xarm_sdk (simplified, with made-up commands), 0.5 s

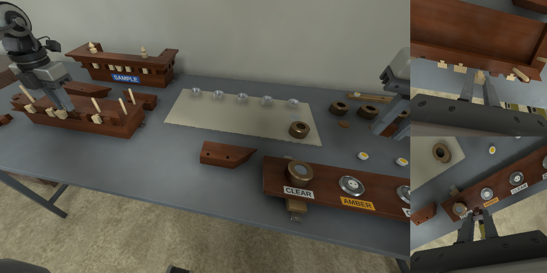R 401 -250 1018, 0 0 -100, -26 -97 0, 19. L 437 495 929, 0 0 -100, -3 -100 0, 19. Base. Head 12 46. Camera 119 17 1227, 68 14 -72, 21 -98 0
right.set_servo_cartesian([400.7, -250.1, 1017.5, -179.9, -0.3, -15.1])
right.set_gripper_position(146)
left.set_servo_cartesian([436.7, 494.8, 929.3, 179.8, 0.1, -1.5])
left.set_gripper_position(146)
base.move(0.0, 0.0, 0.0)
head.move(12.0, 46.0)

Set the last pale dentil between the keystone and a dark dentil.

right.set_gripper_position(1)
left.set_servo_cartesian([437.3, 498.6, 920.6, 180.2, -0.2, -0.3])
left.set_gripper_position(0)
base.move(-0.3, 0.0, 0.0)
